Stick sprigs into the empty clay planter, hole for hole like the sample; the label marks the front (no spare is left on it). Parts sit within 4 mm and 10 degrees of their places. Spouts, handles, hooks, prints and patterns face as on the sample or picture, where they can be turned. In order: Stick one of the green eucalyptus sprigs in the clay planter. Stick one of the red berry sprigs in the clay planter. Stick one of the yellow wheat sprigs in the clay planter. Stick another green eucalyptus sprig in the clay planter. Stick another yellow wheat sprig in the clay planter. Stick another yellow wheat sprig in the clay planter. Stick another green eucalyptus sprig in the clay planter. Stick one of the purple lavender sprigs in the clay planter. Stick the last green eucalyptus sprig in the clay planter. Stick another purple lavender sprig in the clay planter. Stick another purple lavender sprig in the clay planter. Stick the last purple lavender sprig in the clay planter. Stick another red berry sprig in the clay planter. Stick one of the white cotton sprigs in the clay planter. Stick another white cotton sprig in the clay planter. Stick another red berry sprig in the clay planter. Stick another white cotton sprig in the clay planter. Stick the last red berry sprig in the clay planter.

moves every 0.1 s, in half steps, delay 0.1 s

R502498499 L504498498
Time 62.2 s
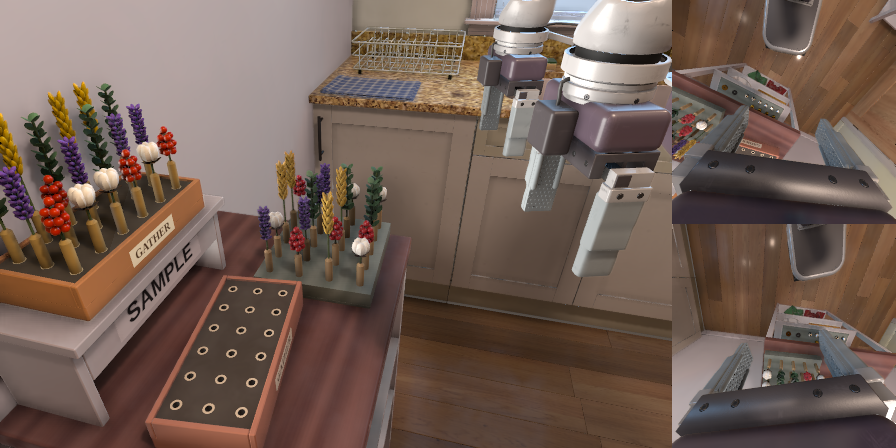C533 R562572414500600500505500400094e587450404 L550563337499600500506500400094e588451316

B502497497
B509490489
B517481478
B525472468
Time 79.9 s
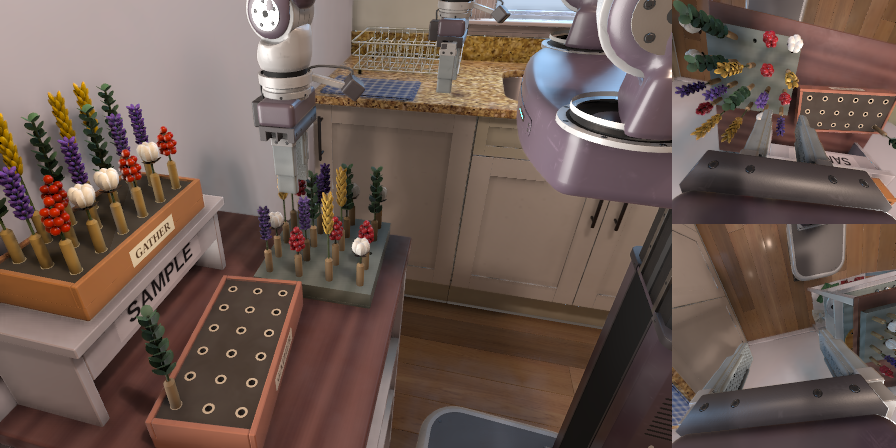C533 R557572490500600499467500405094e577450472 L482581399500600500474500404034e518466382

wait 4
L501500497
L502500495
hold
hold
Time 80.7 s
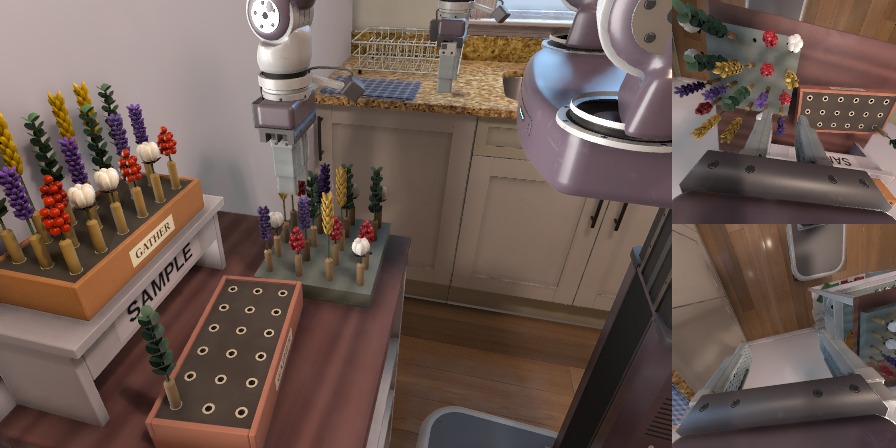C533 R557572490500600499467500405094e577450472 L482581399500600500474500404034e518466382

hold
L501514497
L500534496
L502556495
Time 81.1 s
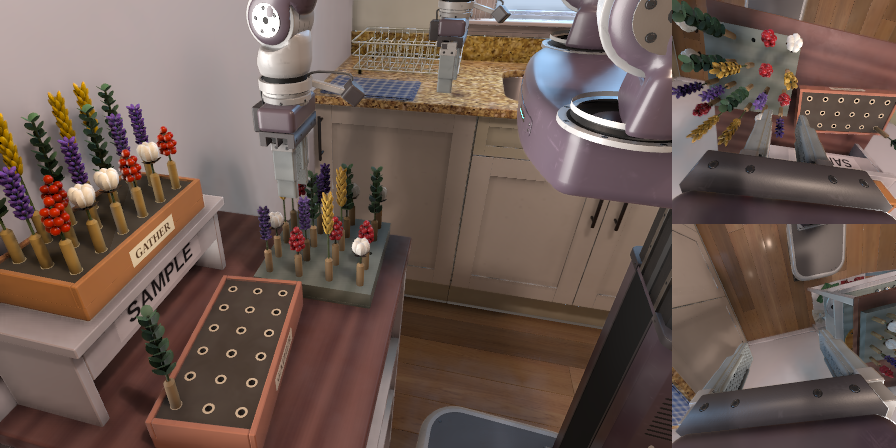C533 R557572490500600499467500405094e577450472 L482583398500600500474500404034e517467382

L501570497
L502570499
L502562499
L504548498
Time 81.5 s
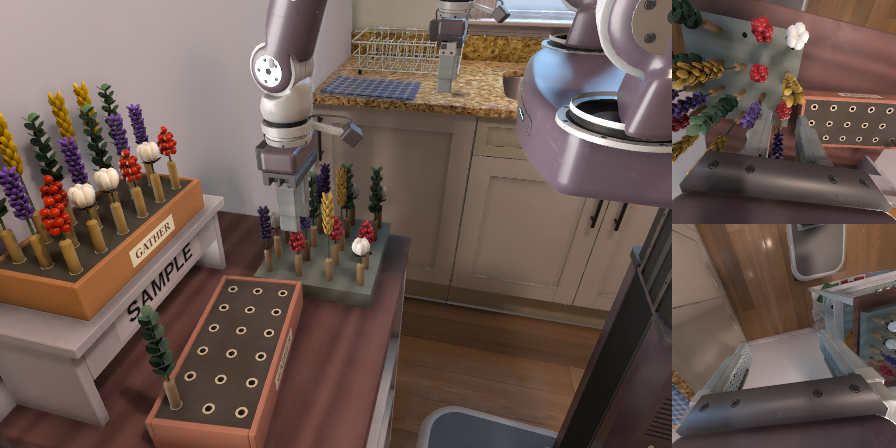C533 R557572490500600499467500405094e577450472 L482598398501600500474500404034e511477385

Re500500500 L504534498e481526508
L502518499
L502506499
hold
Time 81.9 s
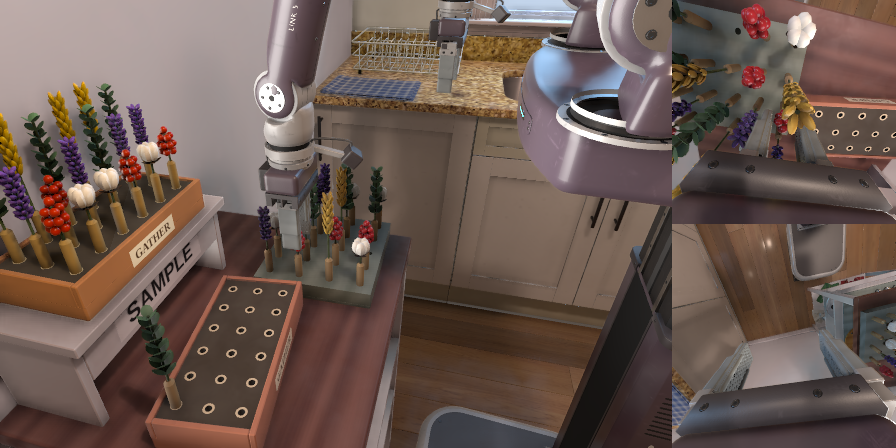C533 R557572490500600499467500405094e577450472 L482605398500600500474500404034e507484386

hold
L501500497500500500483
hold
L502498499
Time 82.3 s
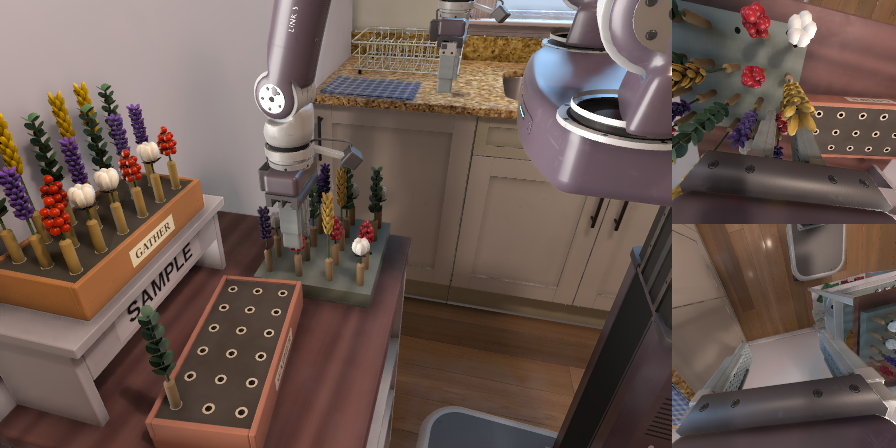C533 R557572490500600499467500405094e577450472 L482605398500600500474500404023e507484386

hold
L503498496500500500496
hold
hold
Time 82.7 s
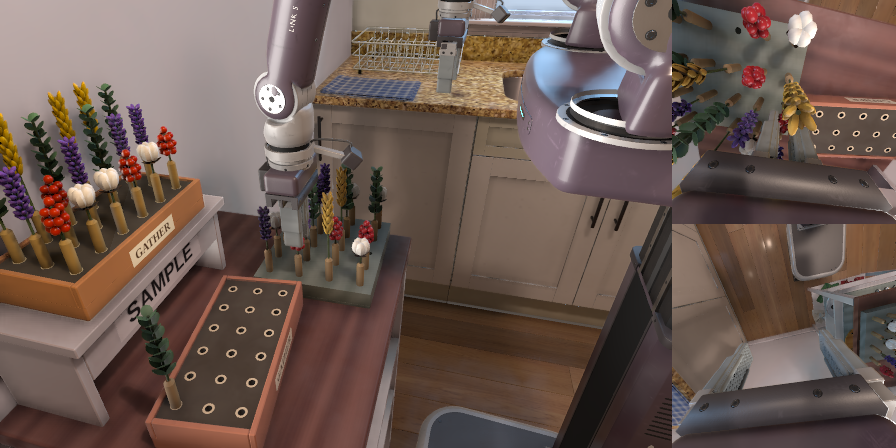C533 R557572491500600499467500405094e577450472 L482605398500600500474500404018e507484386

hold
L502488499
L502474499
L502454499
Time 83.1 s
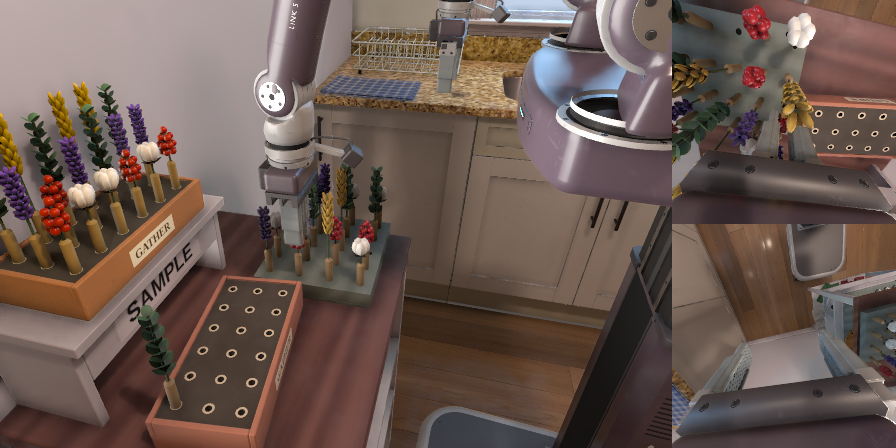C533 R557572491500600499467500405094e577450472 L482604398500600500474500404018e508483386

L499442494
L490448469500498500500
L481462440500496500500
L472474420500494500500
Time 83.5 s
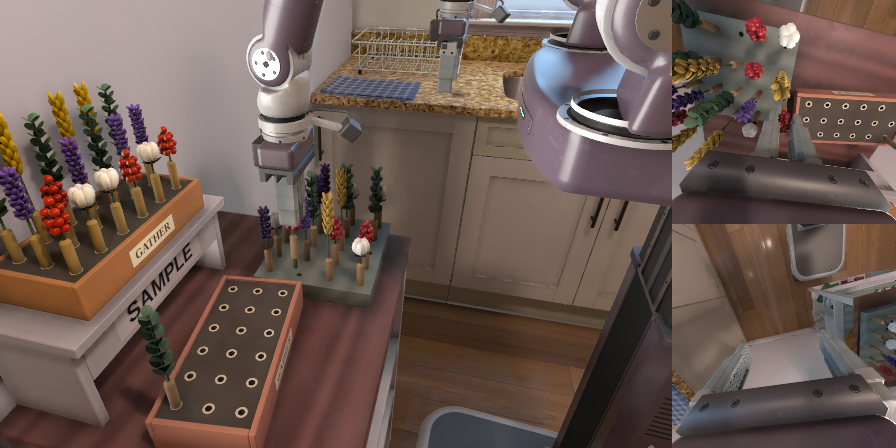C533 R557572491500600499467499405094e577450472 L481593394500600500474500403018e511475383

L469486410500494500500
L469492405499494498500
L470496407497494499500
L468498408498494501500
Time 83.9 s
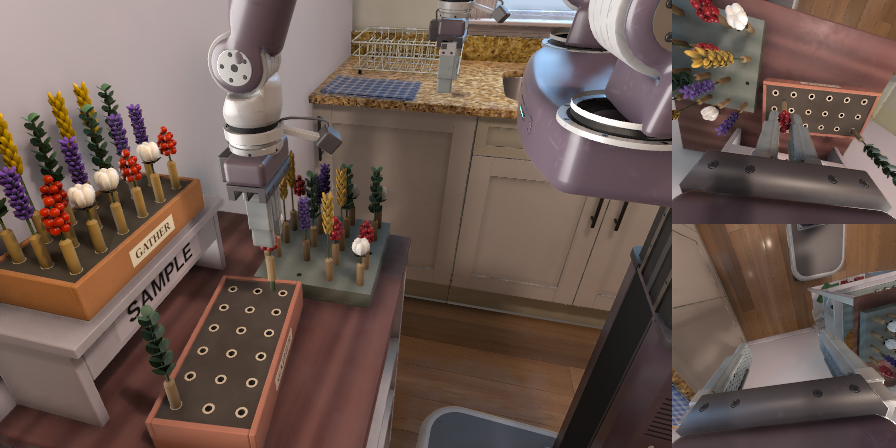C533 R557572490500600499467500405094e577450472 L473590375501600500479501402018e508472370

L468498408498494501500
L468498408498494501500
L470502412498494501500
L473504421
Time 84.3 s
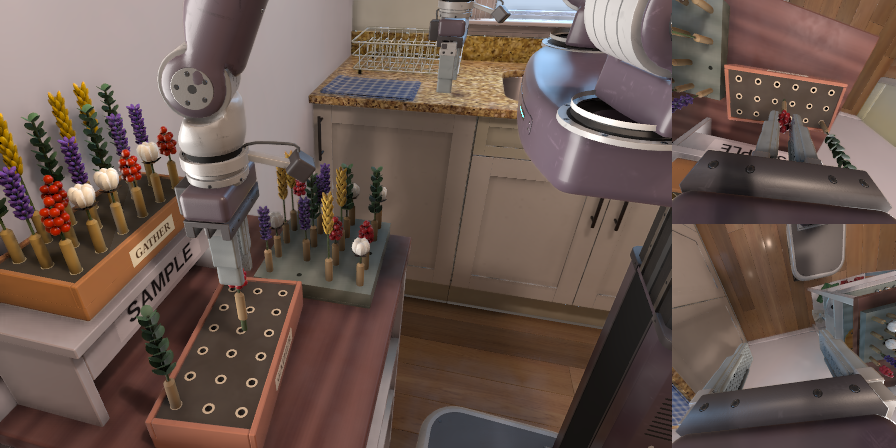C533 R557572490500600499467500405094e577450472 L466590355500600500483500401018e506474357

L478506435500496500500
L487506455
L493508474498498501500
L498508488
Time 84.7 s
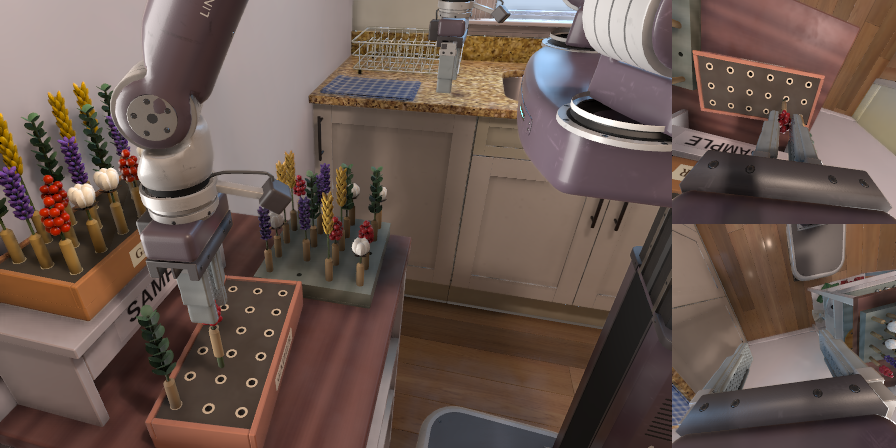C533 R557572490500600500467500405094e577450472 L462591342501600501486501401018e504478348

L501508497
hold
L503502501
hold
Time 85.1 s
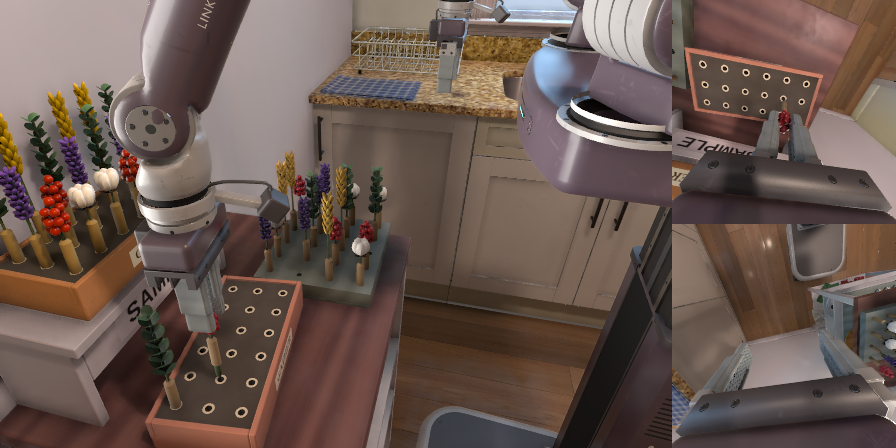C533 R557572490500600500467500405094e577450472 L461593342500600500486500401018e503480347

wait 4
L501498502
hold
L503498501
hold
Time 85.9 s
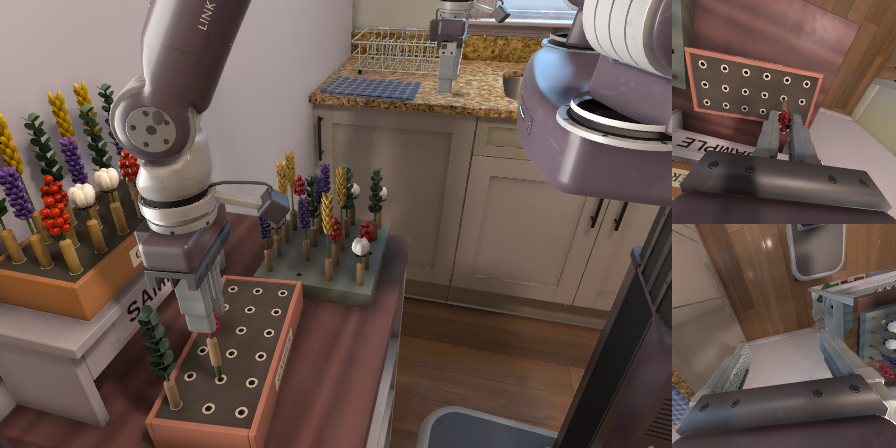C533 R557572490500600500467500405094e577450472 L462593342500600500486500401018e503480348

hold
L503500501
L501502502
L501510502
L503516501
L503522501
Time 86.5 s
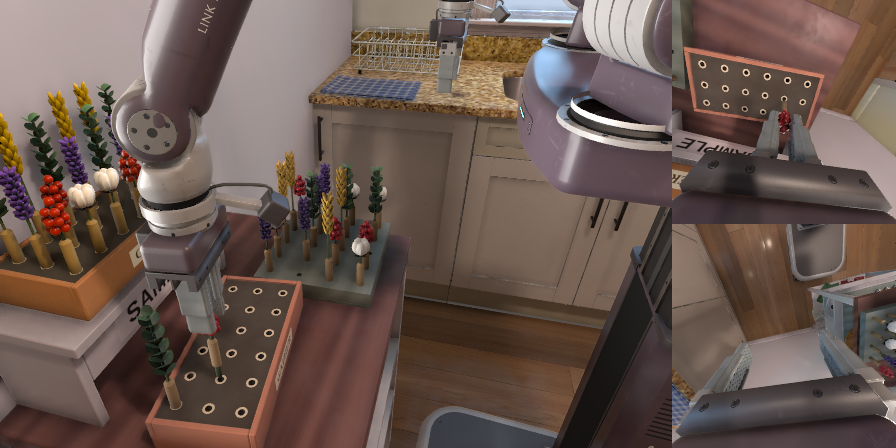C533 R557572490500600500467500405094e577450472 L461595342501600500486500401018e502482348

L502522499
L504520500
L503514501
L502508499
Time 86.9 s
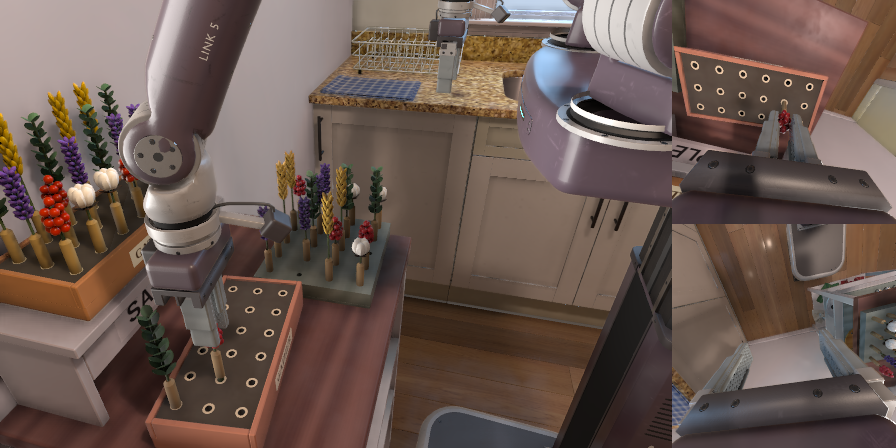C533 R557572490500600500467500405094e577450472 L462600342501600500486500401018e501485347

L502504499
hold
hold
hold
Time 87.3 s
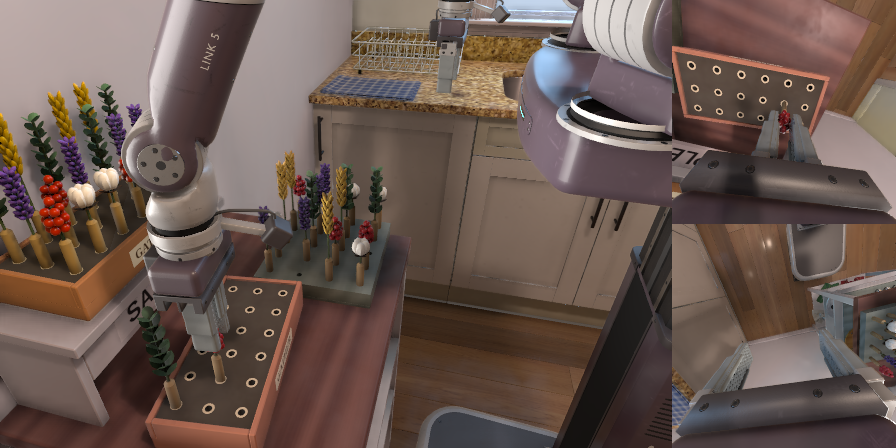C533 R557572490500600500467500405094e577450472 L462601342500600500486500401018e500486347

hold
hold
hold
hold
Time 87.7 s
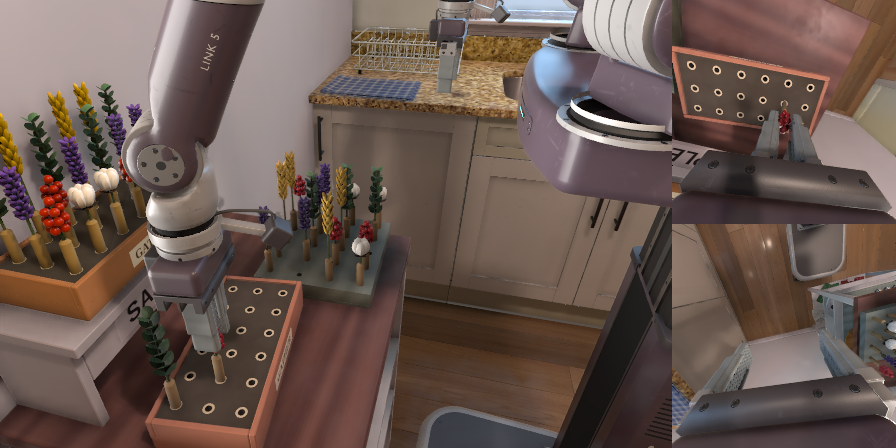C533 R557572490500600500467500405094e577450472 L462601342500600500486500401018e500486347

hold
hold
L502498499500500500516
hold
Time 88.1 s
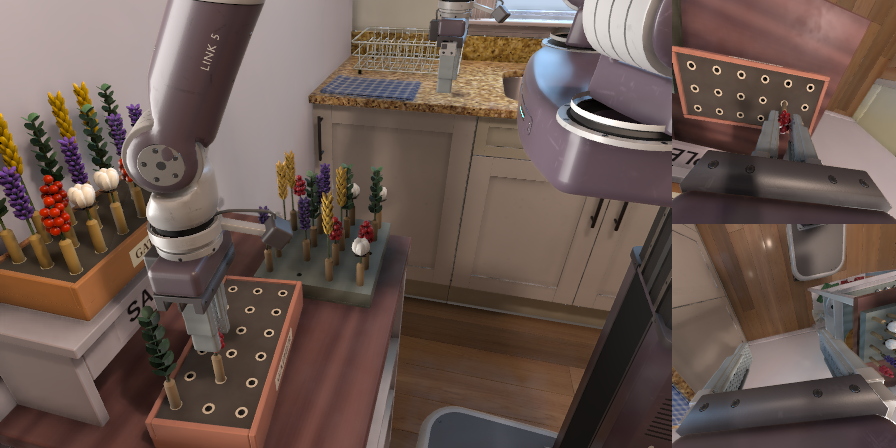C533 R557572490500600500467500405094e577450472 L462601342500600500486500401018e500486347

hold
L503498501
hold
hold
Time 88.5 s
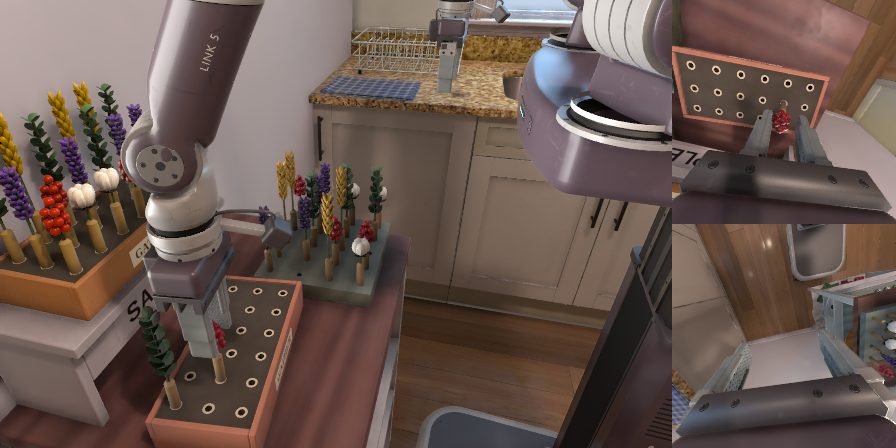C533 R557572490500600500467500405094e577450472 L462601342500600500486500401034e500486347

hold
hold
hold
hold
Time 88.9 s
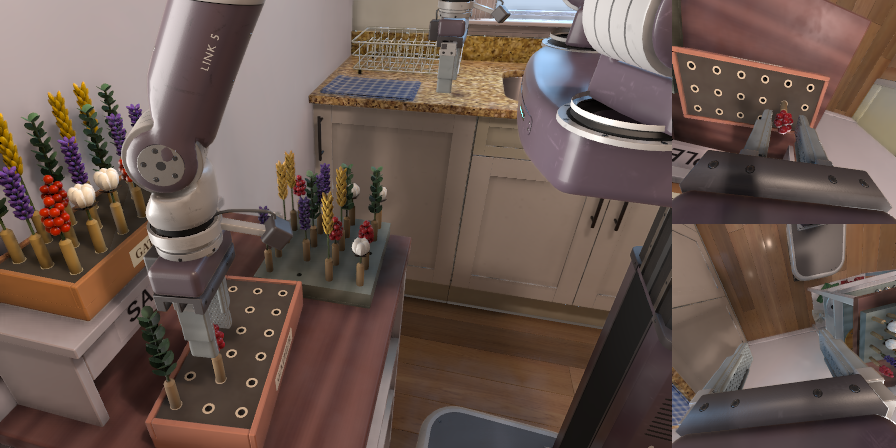C533 R557572490500600500467500405094e577450472 L462601342500600500486500401034e500486347

hold
hold
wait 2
L503478501
L506456506
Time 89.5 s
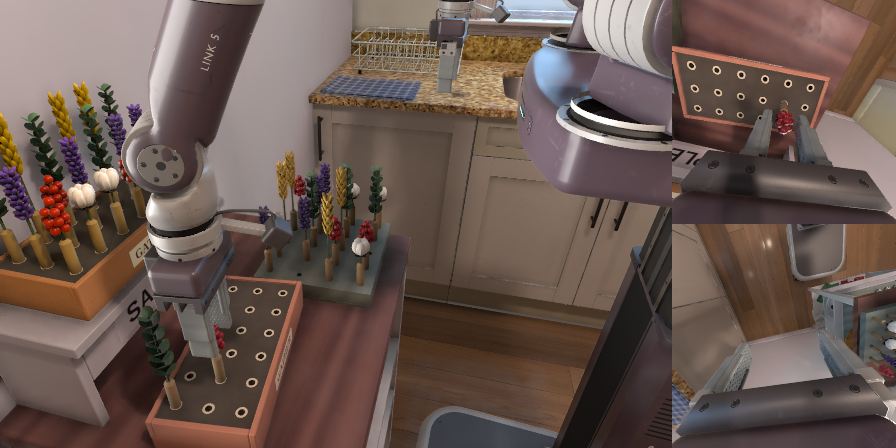C533 R557572490500600500467500405094e577450472 L462601342500600500486500401034e500486347

L513434520
L524422535
L538432557
L551454577
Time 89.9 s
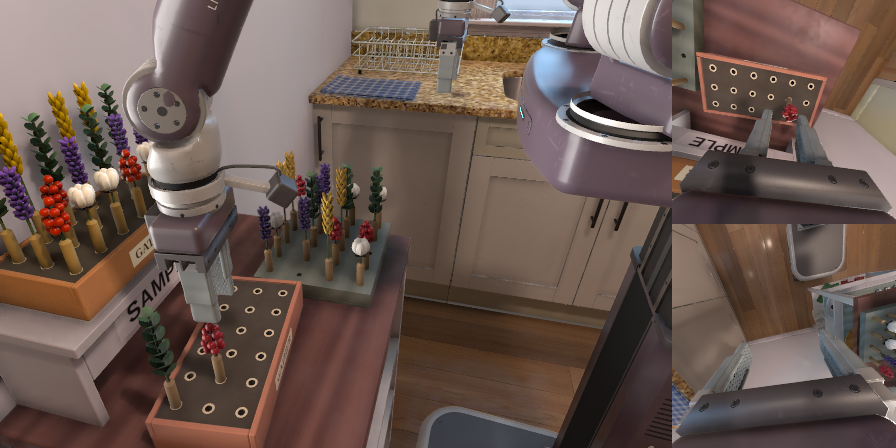C533 R557572490500600500467500405094e577450472 L464588346500600500486500401034e506475350

L557472588
L558480589
L558482589
L560482590
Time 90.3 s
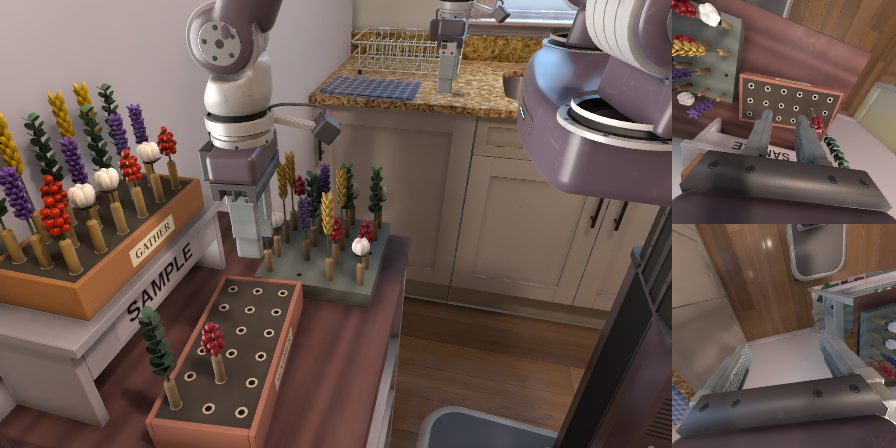C533 R557572490500600500467500405094e577450472 L475581364500600499486499401034e513465361

L560484590
L557486588
L552488579
L545492566502500499500
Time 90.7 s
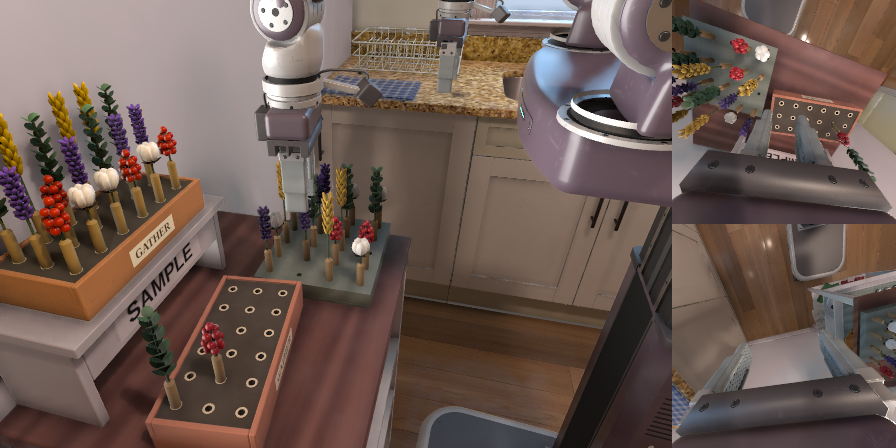C533 R557572490500600500467500405094e577450472 L487578383500600499486499401034e521460373

L533500548
L521506530
L511508512
L504508503
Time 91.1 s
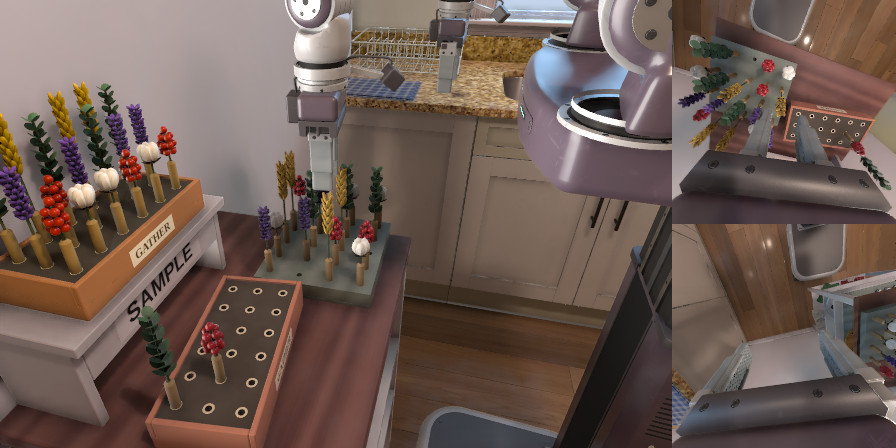C533 R557572491500600499467500405094e577450472 L494577395500600500486500401034e525459380

L502506499500500500500
L504504498
hold
hold
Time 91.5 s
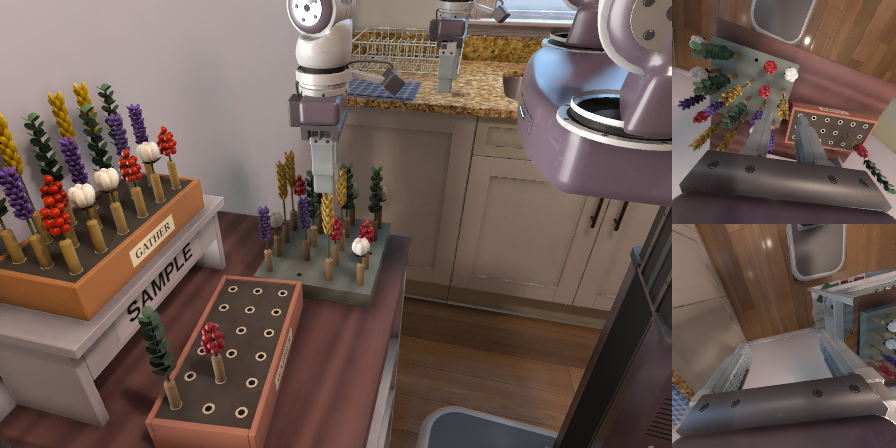C533 R557572490500600500467500405094e577450472 L495579395500600500486500401034e524460381

hold
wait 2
L500500496
hold
hold
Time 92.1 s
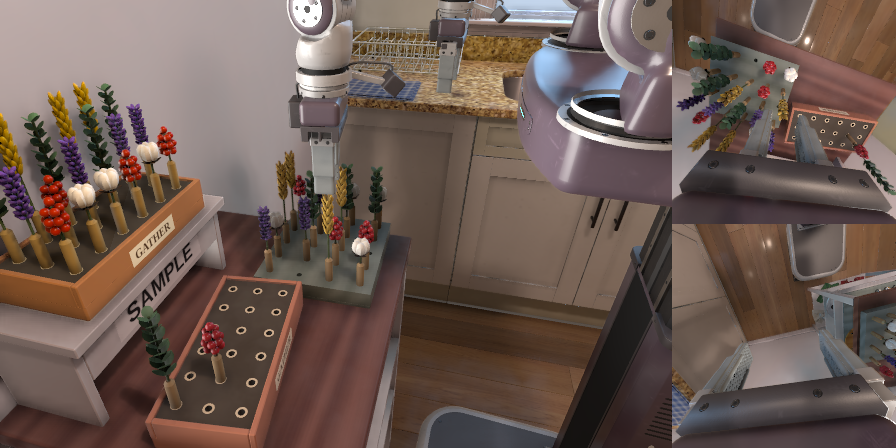C533 R557572490500600499467500405094e577450472 L494579395500600500486500401034e524460380

hold
L502514499
L500530500
L500536500
L502532499
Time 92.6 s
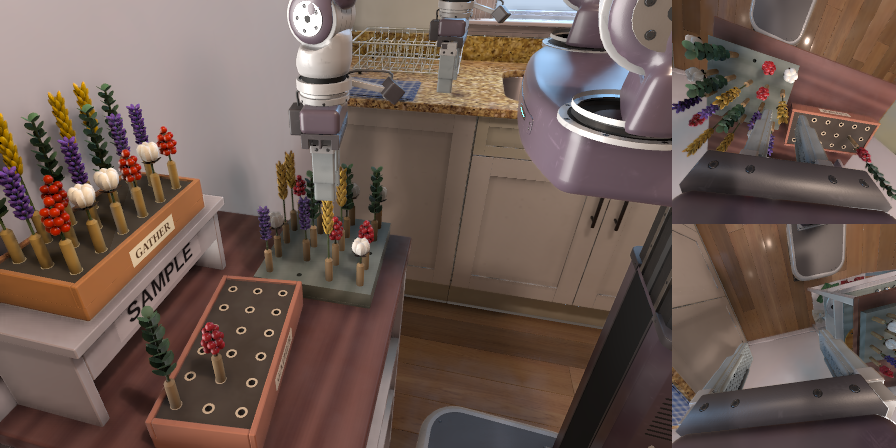C533 R557572490500600499467500405094e577450472 L494583395500600500486500401034e522463381

L502518499
L504506498
hold
hold
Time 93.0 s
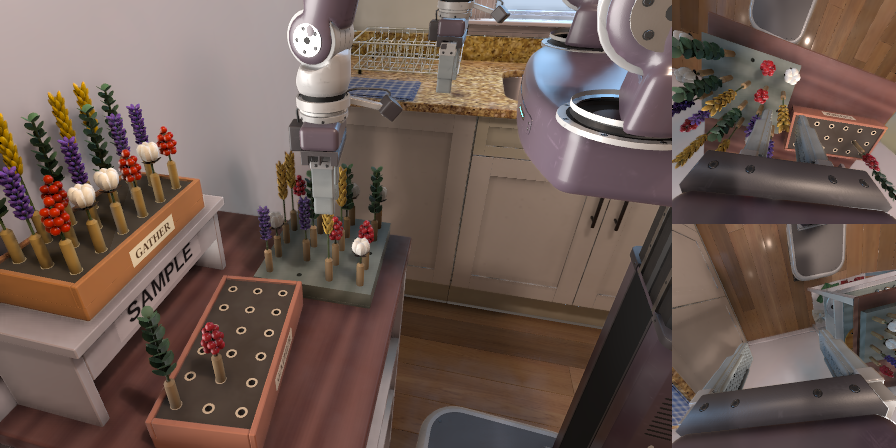C533 R557572491500600499467500405094e577450472 L494588395500600500486500401034e519466383

L499498498500500500477
L499500498
hold
hold
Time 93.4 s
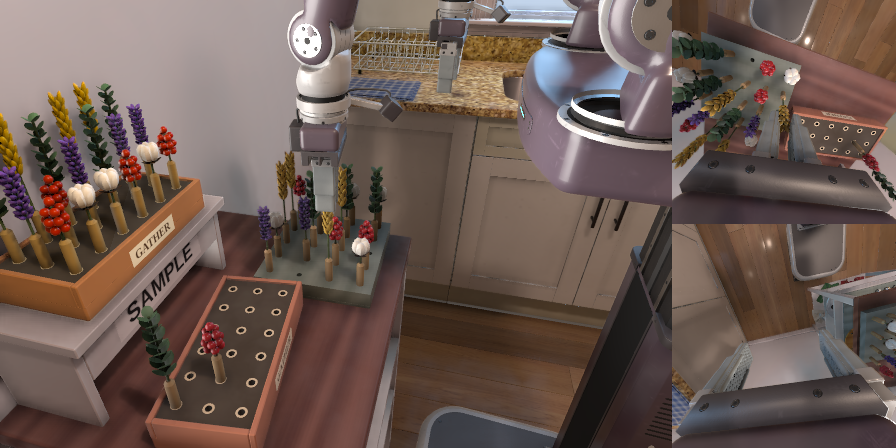C533 R557572490500600499467500405094e577450472 L494588395500600500486500401015e519466383

hold
hold
L502500499500500500497
L502500499500500500497
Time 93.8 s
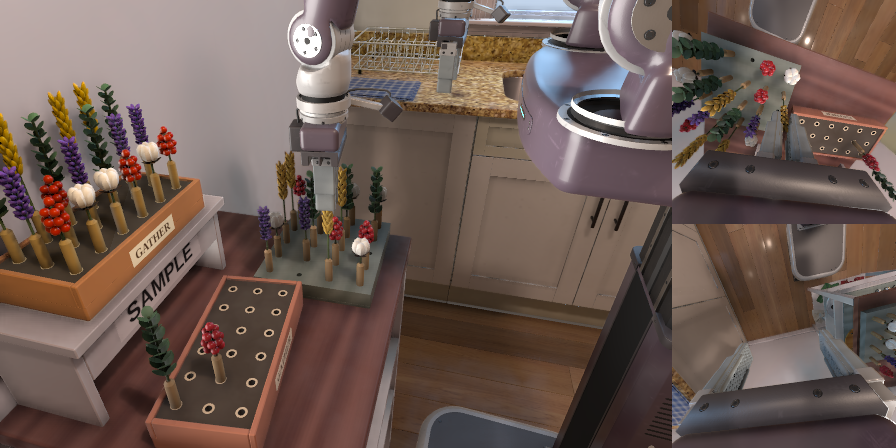C533 R557572490500600499467500405094e577450472 L494588395500600500486500401012e519466383

L502500499500500500497
hold
hold
L504488498
L504474498
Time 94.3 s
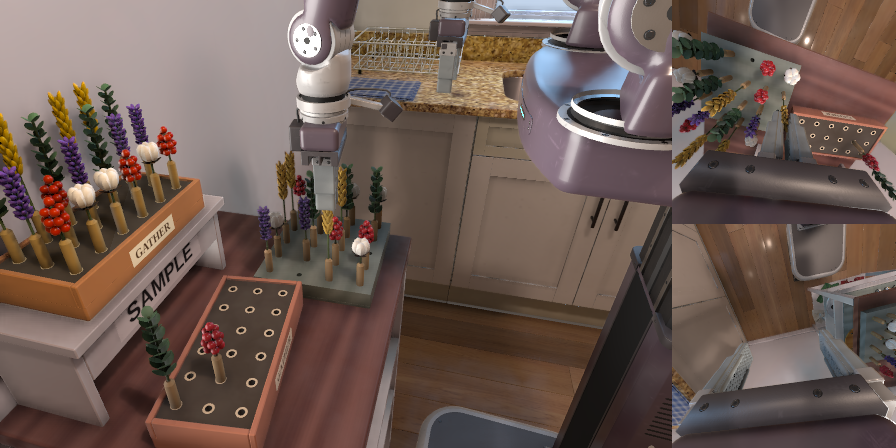C533 R557572490500600499467500405094e577450472 L494588395500600499486499401010e519467383

L501456497
L498444492
L478448471
L457460446
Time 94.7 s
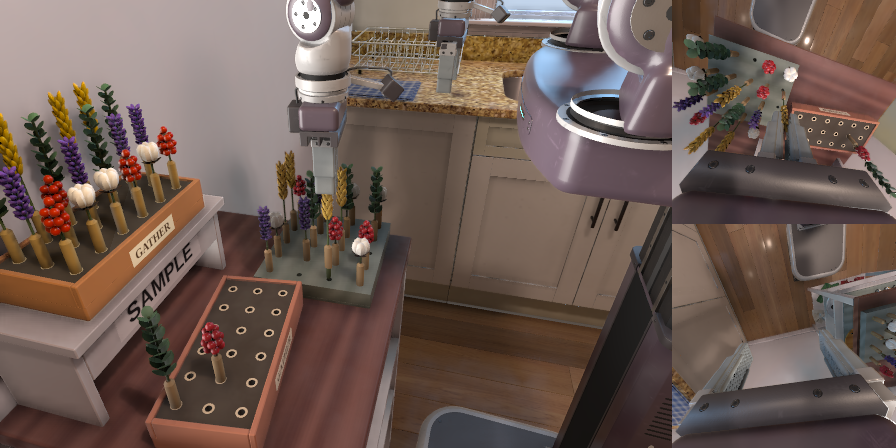C533 R557572491500600499467500405094e577450472 L494579395500600500486500401010e524460380

L442474427
L434486417500500500500
L434494415
L434496415
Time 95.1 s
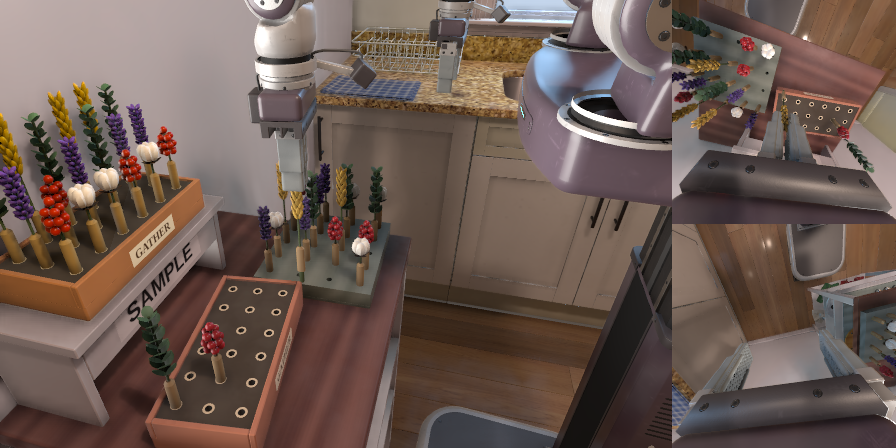C533 R557572490500600499467500405094e577450472 L482573381500600500486500401010e521459370

L434496417
L434498417
L434500415
L434502417501500502500
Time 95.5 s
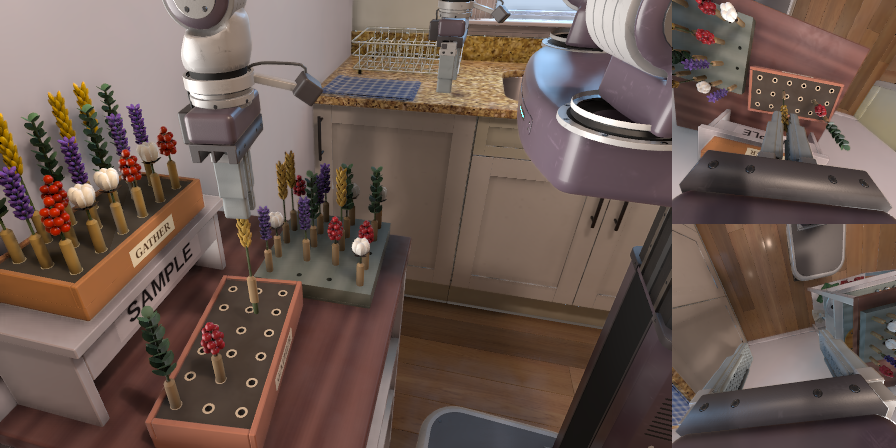C533 R557572490500600499467500405094e577450472 L468572363501600500486500401010e514463360

L442504427
L450504438
L466506455
L480508472
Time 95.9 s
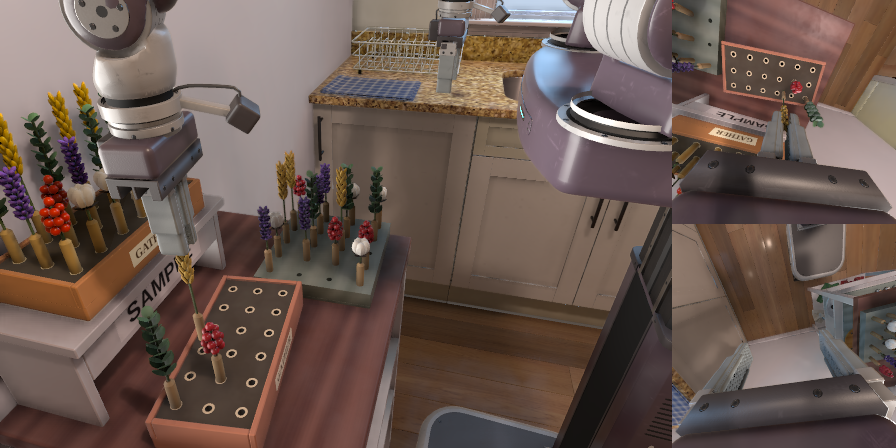C533 R557572490500600500467500405094e577450472 L455573347501600501486501401010e508471351

L493510488
L498508496
L501506502
L503504501
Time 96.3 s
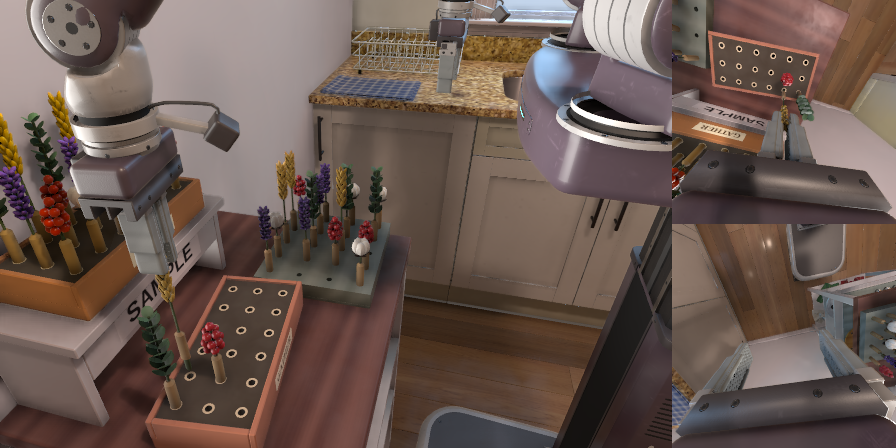C533 R557572490500600500467500405094e577450472 L452575343500600500486500401010e505474349

hold
hold
hold
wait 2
L502498504
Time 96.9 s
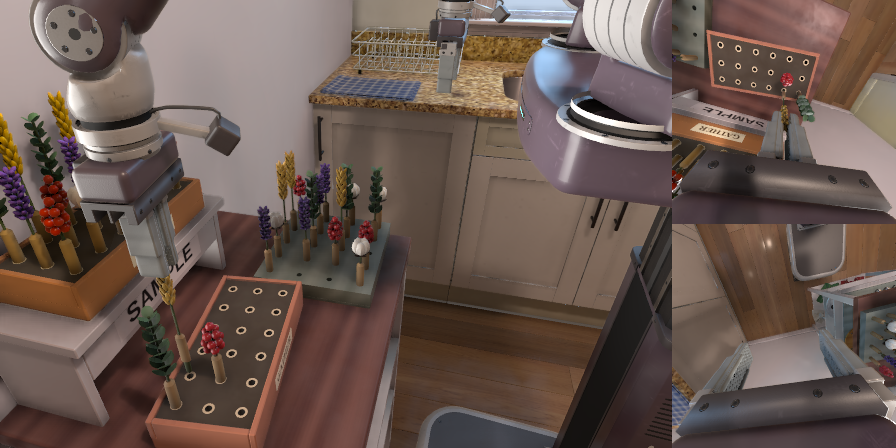C533 R557572490500600500467500405094e577450472 L452576343500600500486500401010e505474349

hold
hold
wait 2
L502502499
L502508499
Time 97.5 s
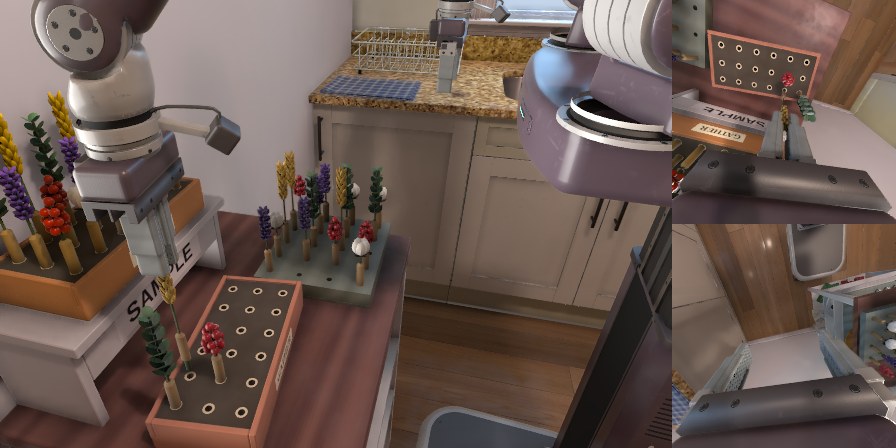C533 R557572490500600500467500405094e577450472 L452576344500600500486500401010e505474349

L502514499
L502520499
L503524501
L503520501
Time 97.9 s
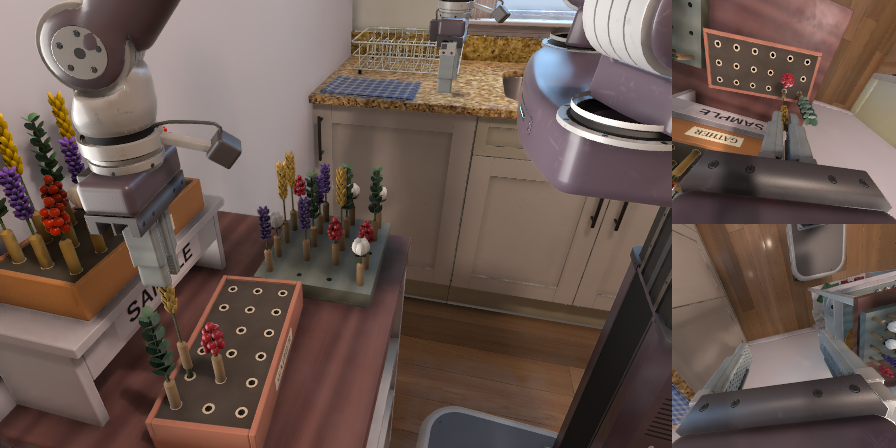C533 R557572490500600500467500405094e577450472 L452580343500600500486500401010e504477349

L502514499
L502508499
L503504501
hold
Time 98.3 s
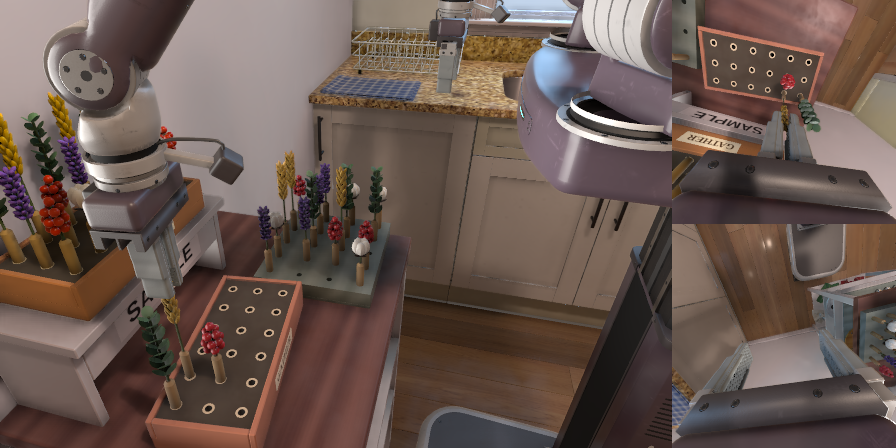C533 R557572490500600500467500405094e577450472 L451583343500600500486500401010e503479349

hold
L503498501500500500521
hold
hold
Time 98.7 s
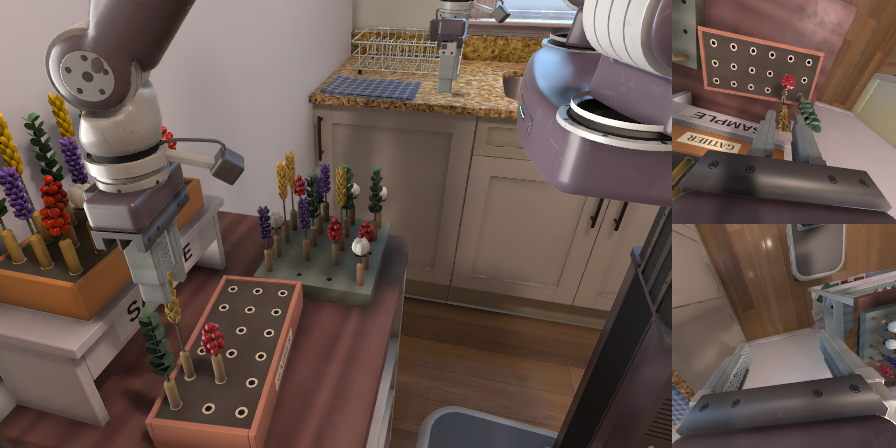C533 R557572490500600500467500405094e577450472 L452583343500600500486500401031e503479349

hold
hold
hold
hold
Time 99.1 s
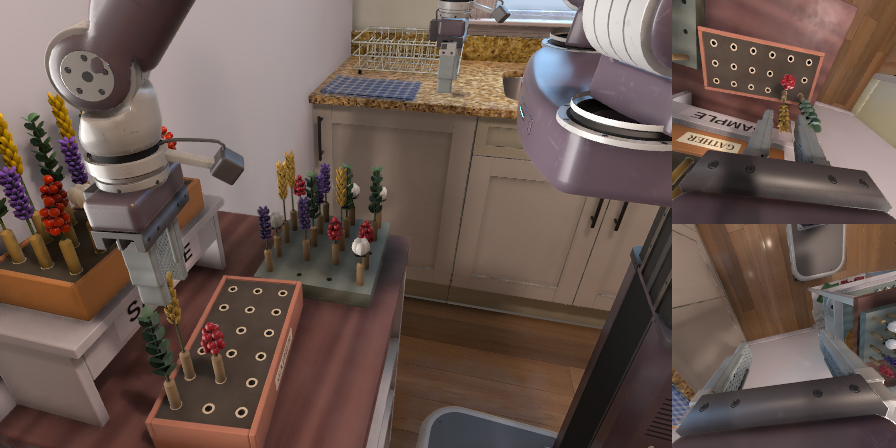C533 R557572490500600500467500405094e577450472 L452583343500600500486500401031e503479349

L502478499
L505454502
L516438516
L531438536500500500503
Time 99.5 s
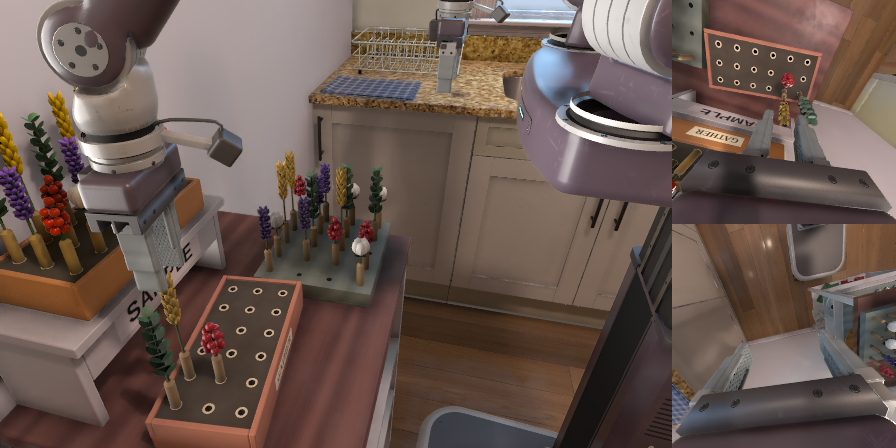C533 R557572490500600500467500405094e577450472 L452577344500600500486500401031e505476349

L550462559
L564492577
L569506585
L570508587
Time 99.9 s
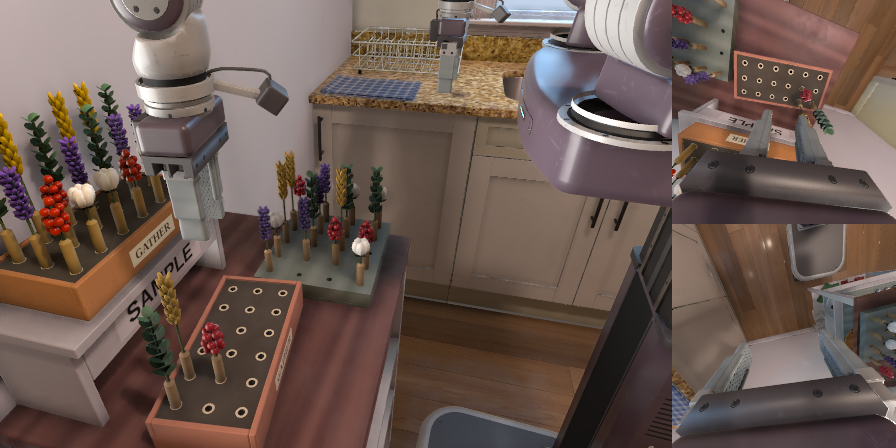C533 R557572490500600500467500405094e577450472 L463571358499600500486500401034e512466356

L572508586
L572510586
L572510586499500498500
L572508586
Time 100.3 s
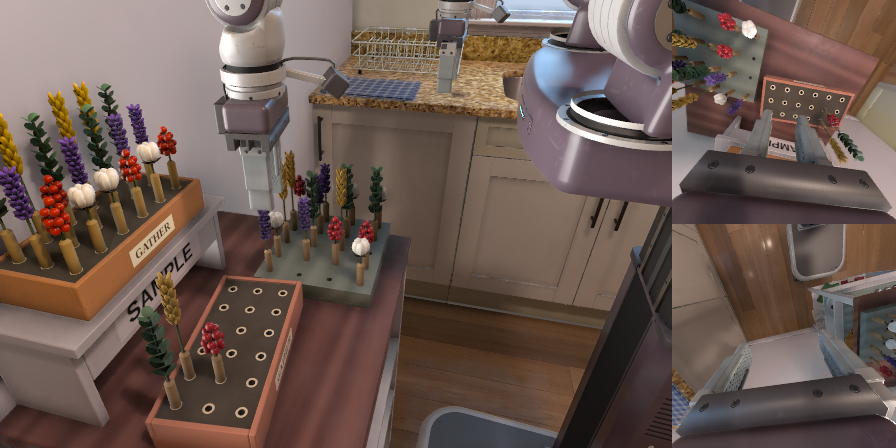C533 R557572490500600500467500405094e577450472 L478573377499600500486499401034e519461367

L572508586
L572510586
L569510585
L569512585
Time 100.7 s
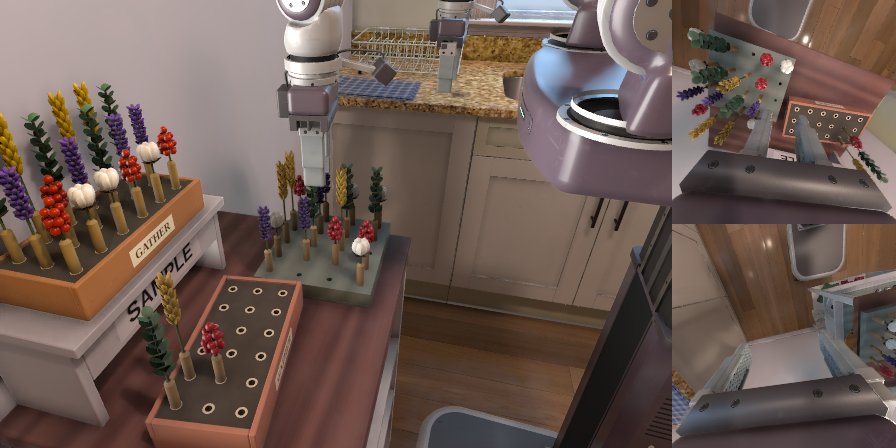C533 R557572490500600500467500405094e577450472 L493575396500600499486499401034e525459378

Re502500499 L571512584e525502559
L570512583
L563514577
L554514566
